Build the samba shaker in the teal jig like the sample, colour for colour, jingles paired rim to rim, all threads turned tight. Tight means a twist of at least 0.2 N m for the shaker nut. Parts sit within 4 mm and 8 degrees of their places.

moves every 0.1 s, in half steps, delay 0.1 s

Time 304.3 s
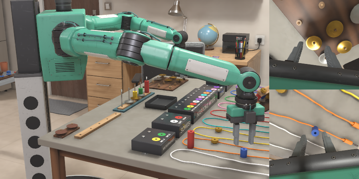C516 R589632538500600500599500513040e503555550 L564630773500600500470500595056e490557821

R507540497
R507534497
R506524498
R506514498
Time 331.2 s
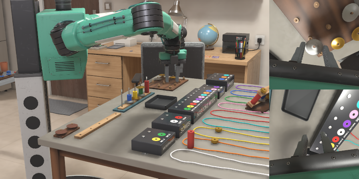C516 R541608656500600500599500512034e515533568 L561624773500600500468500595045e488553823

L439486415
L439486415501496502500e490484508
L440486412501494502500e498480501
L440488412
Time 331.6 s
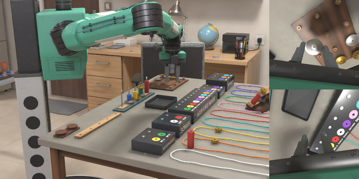C516 R541608656500600500599500512034e515532568 L547620755501600500465500594045e489551822

L439488415498496501500
L441486414498494501500
L439486415
L441486414501496502500e521480476
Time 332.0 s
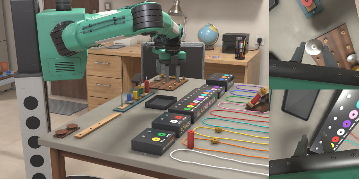C516 R541608656500600500599500512034e515533568 L533617737500600500461500592045e494549817

L441486414501496502500e525480471
L440488412498496501500e525480466
L439488415498496501500e526484463
L439486415500494500500
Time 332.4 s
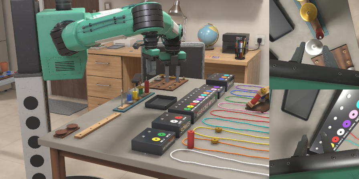C516 R541608656499600500599500512034e515532568 L519613718500600500458500591045e502546807

L441488414
L441500414501496502500
L443512419499496503500
L458526439
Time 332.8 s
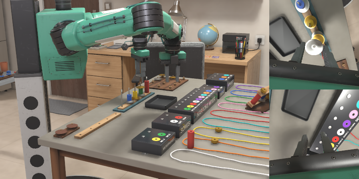C516 R541608656500600500599500512034e515532568 L505611700500600501455500589045e511544791

L474534463
L489526483
Le496488506
hold
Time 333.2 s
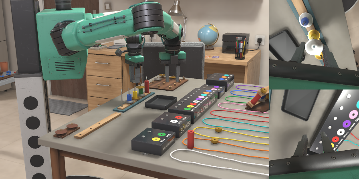C516 R541608656500600500599500512034e515532568 L500616693500600500455500589045e515548782

hold
hold
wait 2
L505502496
hold
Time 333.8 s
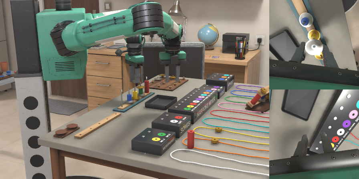C516 R541608656500600500599500512034e515532568 L500616693500600500455500589045e515547782

hold
hold
L502510499
L499518498
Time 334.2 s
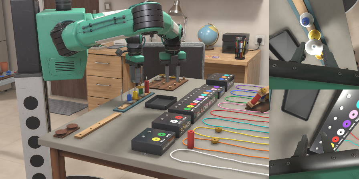C516 R541608656500600500599500512034e515533568 L500616693500600500455500589045e515547781

L501522497
L503524497
L504538498
L502552499
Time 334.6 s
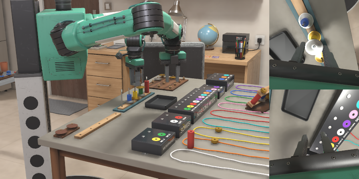C516 R541608656500600500599500512034e515533568 L500621693500600500455500589045e516549781

L502542499
L501520497500500500510
L501508497500500500508
hold
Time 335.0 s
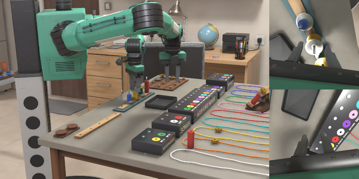C516 R541608656500600500599500512034e515532568 L500628693500600500455500589053e516554780

hold
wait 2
L504468498
L505436502500500500503
L512432530
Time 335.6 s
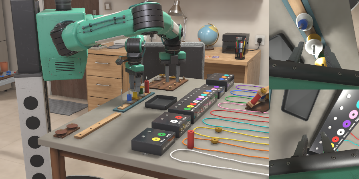C516 R541608656499600500599500512034e515533568 L500625693500600499455500589053e516553781

L522448560
L532474584
L537496595e437482610
L538506599
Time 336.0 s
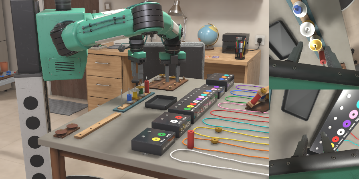C516 R541608656500600500599500512034e515532568 L504613705500600499455501589056e510546795

L537506597
L535506598
L536506600
L538506599
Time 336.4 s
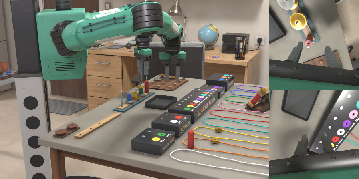C516 R541608656500600500599500512034e515532568 L512614726500600499455501589056e496546815

L538506599e411498577
L538506599e414498565
L538506599e415502561
L536506600e418506553
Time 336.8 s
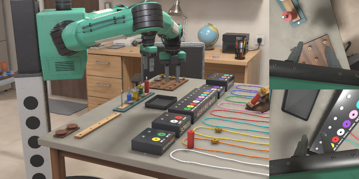C516 R541608656500600500599500512034e515533568 L520615749500600499455501589056e481547829

L537508602e420508548
L538512599e426508541
L537522595e436508533
L532544584
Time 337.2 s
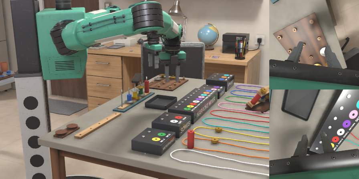C516 R541608656500600500599500512034e515532568 L528616771500600499455501589056e468549837

L527564571
L520564550
L513552531
L505530513
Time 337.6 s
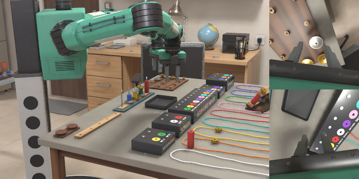C516 R541608656500600500599500512034e515532568 L533627787500600499455501589056e464553839

L503512503
hold
hold
L504518498
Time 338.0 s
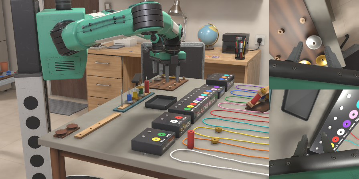C516 R541608656500600500599500512034e515532568 L534631789500600500455500589056e463554840

L504532498
L504536498
L504530498
L502520499
